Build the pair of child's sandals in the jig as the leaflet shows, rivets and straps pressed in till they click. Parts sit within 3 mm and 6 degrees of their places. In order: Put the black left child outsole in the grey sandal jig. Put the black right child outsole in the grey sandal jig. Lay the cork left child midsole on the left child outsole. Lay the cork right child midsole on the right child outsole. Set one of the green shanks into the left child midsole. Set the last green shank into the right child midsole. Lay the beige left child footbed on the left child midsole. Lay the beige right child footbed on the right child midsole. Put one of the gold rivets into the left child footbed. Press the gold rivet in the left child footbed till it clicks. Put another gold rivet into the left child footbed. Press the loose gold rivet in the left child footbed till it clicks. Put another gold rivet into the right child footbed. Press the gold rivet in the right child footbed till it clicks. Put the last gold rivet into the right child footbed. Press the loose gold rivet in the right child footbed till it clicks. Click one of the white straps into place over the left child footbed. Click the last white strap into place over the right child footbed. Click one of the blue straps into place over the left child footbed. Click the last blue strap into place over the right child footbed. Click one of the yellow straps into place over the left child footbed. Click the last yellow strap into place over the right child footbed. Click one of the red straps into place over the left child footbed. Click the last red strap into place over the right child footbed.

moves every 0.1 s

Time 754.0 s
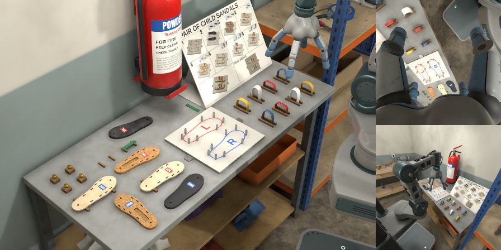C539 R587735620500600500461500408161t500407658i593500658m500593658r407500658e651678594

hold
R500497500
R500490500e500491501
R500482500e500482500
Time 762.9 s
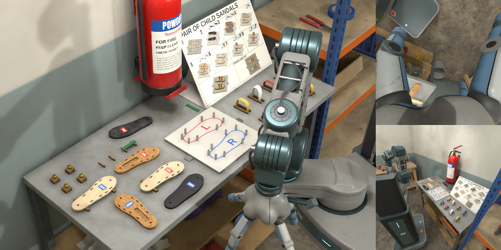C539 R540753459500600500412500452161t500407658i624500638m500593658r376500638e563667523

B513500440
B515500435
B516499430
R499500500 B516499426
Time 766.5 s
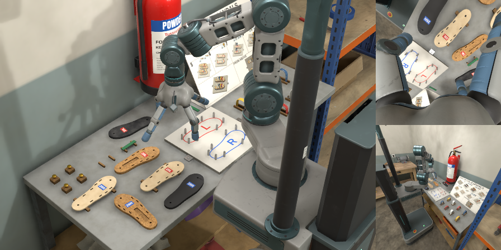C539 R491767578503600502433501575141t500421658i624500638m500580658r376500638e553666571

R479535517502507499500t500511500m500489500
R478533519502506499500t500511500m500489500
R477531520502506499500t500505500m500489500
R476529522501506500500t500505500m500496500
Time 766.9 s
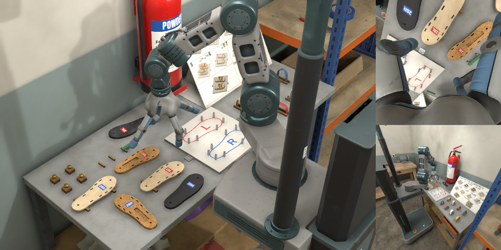C539 R483780585506600503440501580118t500432658i624500638m500569658r376500638e533669573

R475527524501505500500m500496500
R474524526501504500500t500505500m500494500
R473522528502504500500t500516499i497500503m500476498r503500503
R473519529502504500500t500506500i499500500m500492500r501500500
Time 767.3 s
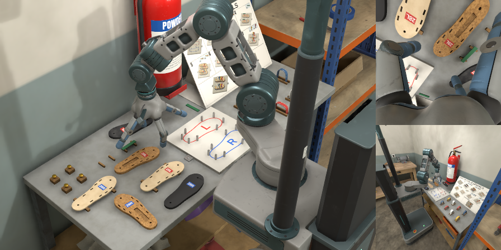C539 R470792598508600504446501584093t500443657i623500639m500555657r377500639e517676579

R473517530501503500500t500496500i500500499m500505500r500500499
R473516531501502500500
R474515532501502500500
R474513533501502500500
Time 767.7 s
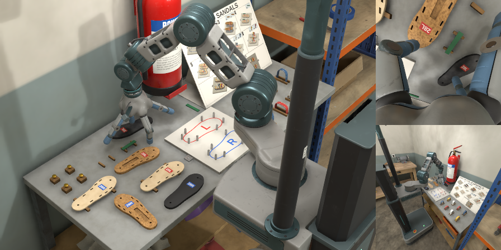C539 R459798611509599504449501586109t500436658i624500638m500564658r376500638e504685585

R475511532501502500500
R480509527
R485507520501501501500
R492503511
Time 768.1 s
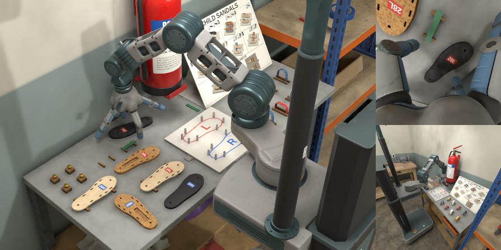C539 R452802621509599505451501587110t500436658i624500638m500564658r376500638e497694591

hold
hold
hold
R502507499
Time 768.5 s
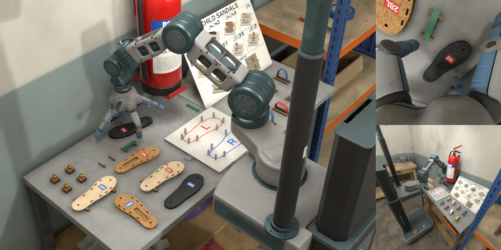C539 R451802622509599505451500587110t500436658i624500638m500564658r376500638e496694591

R503514498
R503516498
R501512500t500505500m500496500
R501507500
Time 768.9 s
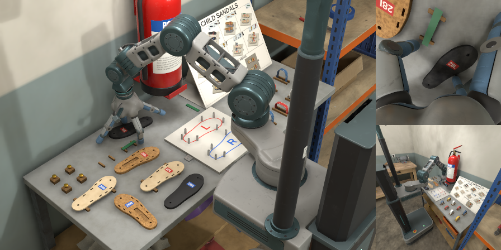C539 R452808621509599505451500587109t500436658i624500638m500564658r376500638e495697592

Rt500505500m500496500
Rt500505500m500495500
Rt500505500
Rt500505500m500495500
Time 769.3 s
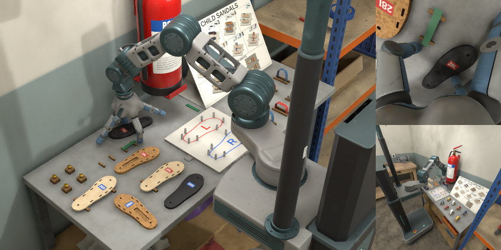C539 R452808621509599505451500587098t500443657i624500638m500559658r376500638e495697592

Rt500505500m500495500
Rt500505500m500495500
Rt500505500m500495500
Rt500505500m500495500
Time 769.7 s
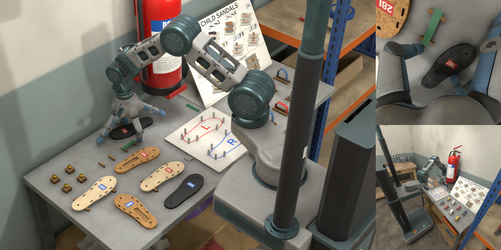C539 R452808621509599505451500587090t500447657i624500638m500556658r376500638e495697592

Rt500505500m500495500
Rt500505500m500495500
Rt500505500m500495500
Rt500505500m500495500
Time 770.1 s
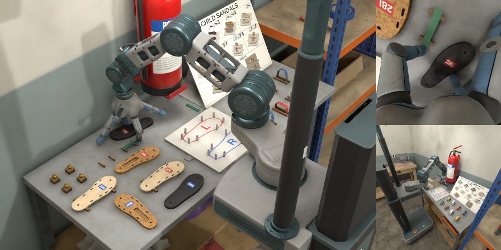C539 R452808621509599505451500587081t500453658i624500638m500552658r376500638e495697592

Rt500505500m500495500
Rt500505500m500494500
Rt500505500
Rt500505500m500494499
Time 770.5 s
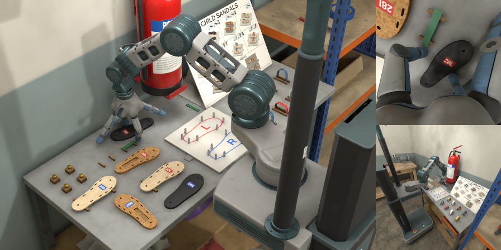C539 R452808621509599505451500587073t500457658i624500638m500549658r376500638e495697592

Rt500505500m500494499
Rt500505500m500494500
Rt500505500m500500499
Rt500505500m500502500
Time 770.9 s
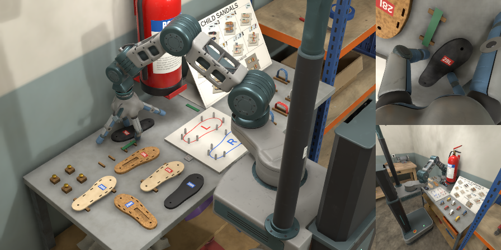C539 R452808621509599505451500587063t500463658i624500638m500545657r376500638e495697592

Rt500505500
Rt500505500m500501500
Rt500505500
Rt500505500
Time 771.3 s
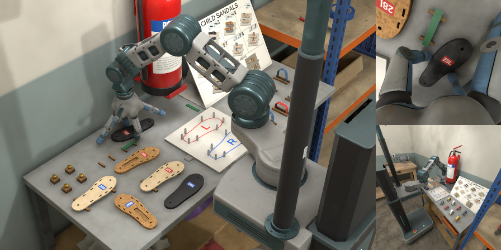C539 R452808621509599505451500587060t500468658i624500638m500546657r376500638e495697592

Rt500505500
Rt500506500
Rt500506500
Rt500502499m500497500
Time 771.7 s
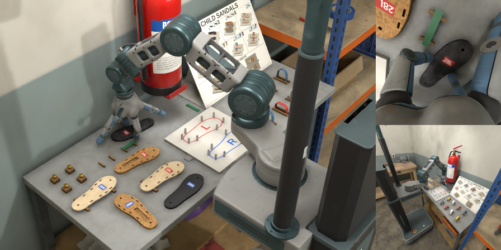C539 R452808621509599505451500587055t500473658i624500638m500547657r376500638e495697592

Rt500504498i497500503m500491499r503500503
Ri494500506m500491498r506500506
Rt500505498i493500506m500491498r507500506
Ri492500506r508500506
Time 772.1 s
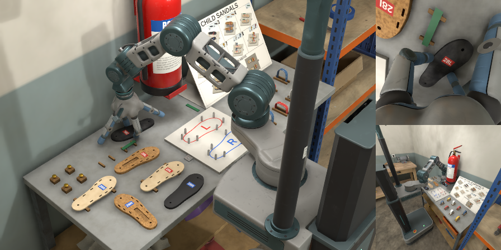C539 R452808621509599505451500587052t500473657i618500643m500544657r382500643e495697592

Ri494500505r506500505
Ri493500505r507500505
Ri493500505r507500505
R500500500i496500503r504500503
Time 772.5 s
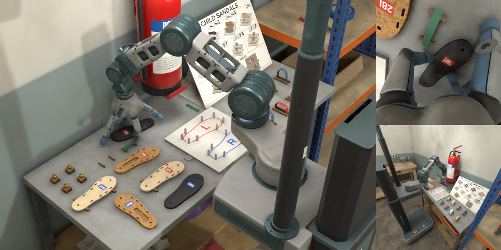C539 R452808621509599505451500587052t500473657i611500649m500544657r390500649e495697592

R500499500i497500502r503500502
hold
R499498500i500500499r499500499
R499494500i499500500r500500499e503500500
